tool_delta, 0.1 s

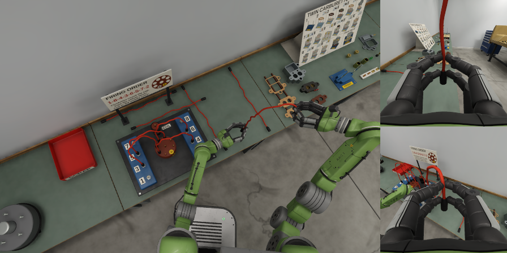R 450 840 360, -76 40 51, 56 0 83, 0, tips 18 -5 145, 18 8 147, -18 13 146, -18 -11 146. L 306 1122 376, 85 4 52, 52 -1 -85, 3, tips 18 10 148, 18 -10 148, -18 -12 146, -18 12 146. Base. Camera 1354, 3 95 32, 100 -3 0

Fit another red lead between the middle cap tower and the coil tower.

R494463541499502500500t500521488i500466478m500469483r500531482 L537481465502497500497t500481491i500526486m500521490r500479490 B500500500
